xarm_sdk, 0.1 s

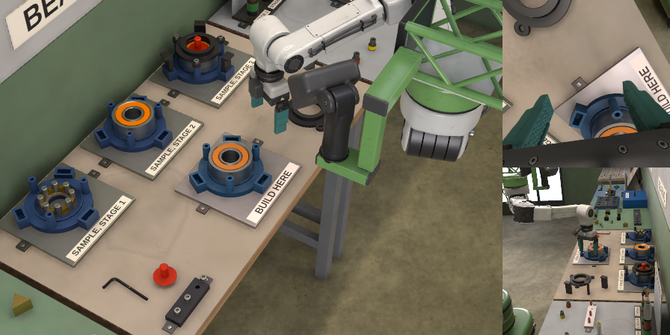R 740 -114 94, 0 0 -100, -88 48 0, 92. Base. Camera 91 1066 1364, 35 -59 -73, -86 -51 0
arm.set_servo_cartesian([740.2, -114.3, 94.5, -180.0, 0.0, -118.6])
arm.set_gripper_position(831)
base.move(0.0, 0.0, 0.0)

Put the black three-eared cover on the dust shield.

arm.set_servo_cartesian([730.1, -169.4, 86.1, -179.9, -0.1, -118.7])
arm.set_gripper_position(849)
